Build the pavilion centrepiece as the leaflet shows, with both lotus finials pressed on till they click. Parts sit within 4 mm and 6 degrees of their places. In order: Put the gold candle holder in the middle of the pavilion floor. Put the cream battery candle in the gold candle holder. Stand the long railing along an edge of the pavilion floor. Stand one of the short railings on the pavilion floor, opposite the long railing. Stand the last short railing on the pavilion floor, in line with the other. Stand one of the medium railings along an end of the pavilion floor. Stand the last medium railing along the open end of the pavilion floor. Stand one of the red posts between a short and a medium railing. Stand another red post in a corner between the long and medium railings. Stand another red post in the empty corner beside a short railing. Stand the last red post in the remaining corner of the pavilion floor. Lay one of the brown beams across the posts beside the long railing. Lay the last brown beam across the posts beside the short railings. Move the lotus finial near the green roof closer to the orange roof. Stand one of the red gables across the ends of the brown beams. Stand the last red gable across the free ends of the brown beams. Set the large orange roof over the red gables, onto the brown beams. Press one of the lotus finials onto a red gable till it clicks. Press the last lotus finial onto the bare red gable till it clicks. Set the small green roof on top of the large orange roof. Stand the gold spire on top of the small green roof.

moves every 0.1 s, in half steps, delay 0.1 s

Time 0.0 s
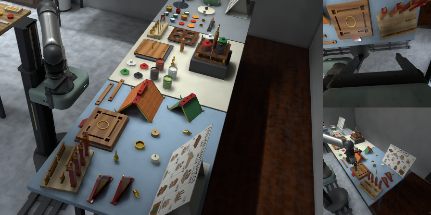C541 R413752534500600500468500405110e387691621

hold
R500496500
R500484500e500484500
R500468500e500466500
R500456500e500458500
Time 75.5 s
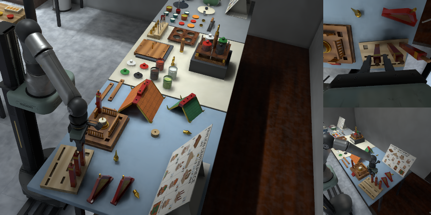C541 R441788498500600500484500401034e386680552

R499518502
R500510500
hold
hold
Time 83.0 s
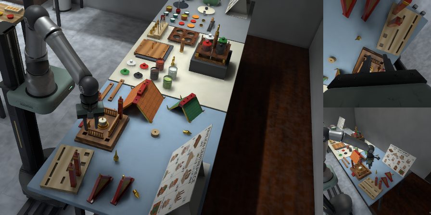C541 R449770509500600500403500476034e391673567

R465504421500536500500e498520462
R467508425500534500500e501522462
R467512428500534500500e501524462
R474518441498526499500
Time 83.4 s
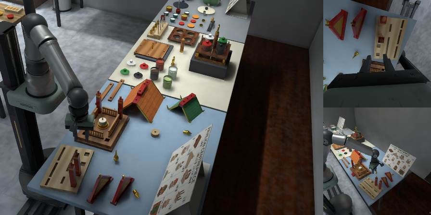C541 R442771492500600501400500503034e391677557

R486526467497514500500
R496524489499506502500
hold
R500502500
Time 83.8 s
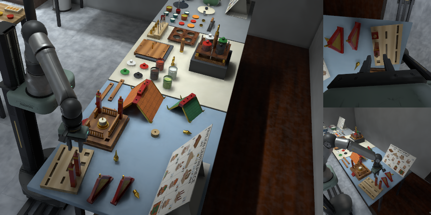C541 R438776483500600500401500516034e392681552

hold
hold
R500518500
R500538500
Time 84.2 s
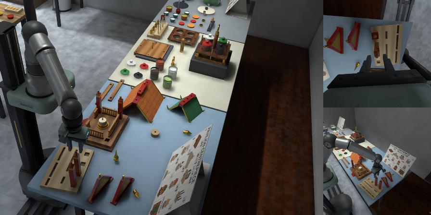C541 R438776483500600500401500516034e392681552

R501554498
R501556498
R500548500
R500534500
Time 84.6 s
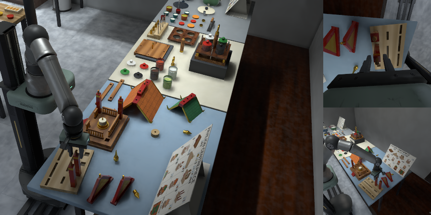C541 R438786483500600500401500516034e394684549

R500518500
R500508500
hold
hold
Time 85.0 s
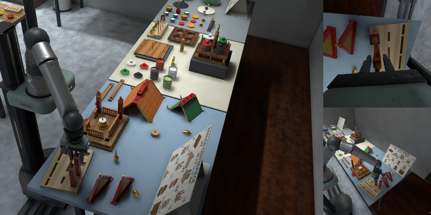C541 R438791483500600500401500516034e395686547

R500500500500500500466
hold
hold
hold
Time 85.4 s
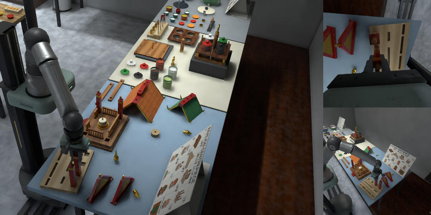C541 R438791483500600500401500516019e395686547

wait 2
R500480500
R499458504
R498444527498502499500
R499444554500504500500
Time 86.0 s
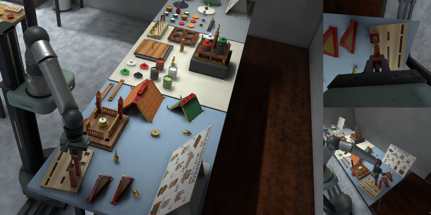C541 R438787483500600500401500516020e394684549

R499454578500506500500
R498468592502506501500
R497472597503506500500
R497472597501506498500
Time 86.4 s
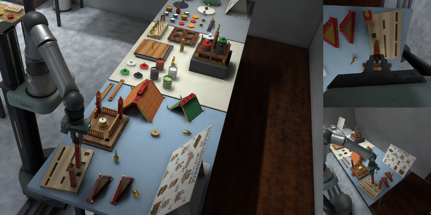C541 R438777499500600499402500520019e391674563

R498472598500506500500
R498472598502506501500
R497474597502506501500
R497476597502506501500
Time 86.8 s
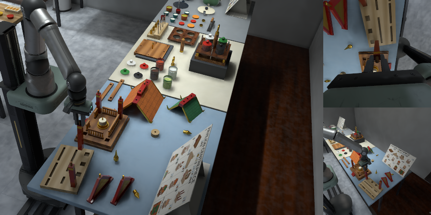C541 R437771520500600499403500524019e386666580

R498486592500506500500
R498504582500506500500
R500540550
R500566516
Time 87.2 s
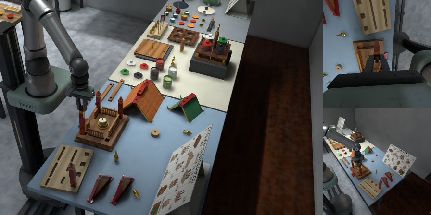C541 R436768540500600499404501529019e380663594

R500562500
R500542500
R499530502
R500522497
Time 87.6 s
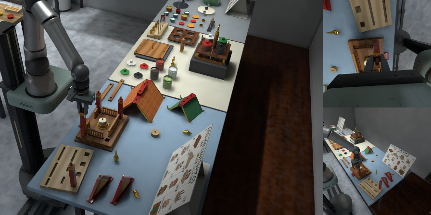C541 R436779543500600499404500529019e383664590

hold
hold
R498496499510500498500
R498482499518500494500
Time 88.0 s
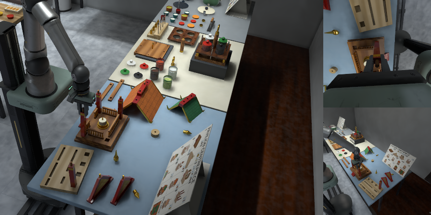C541 R436780543500600499404500529019e384664589

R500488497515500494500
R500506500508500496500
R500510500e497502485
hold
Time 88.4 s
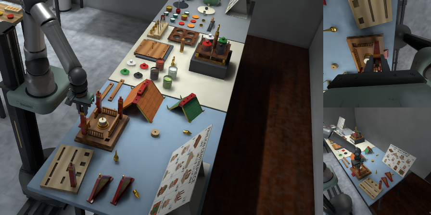C541 R436779543503600509404500529019e384664587

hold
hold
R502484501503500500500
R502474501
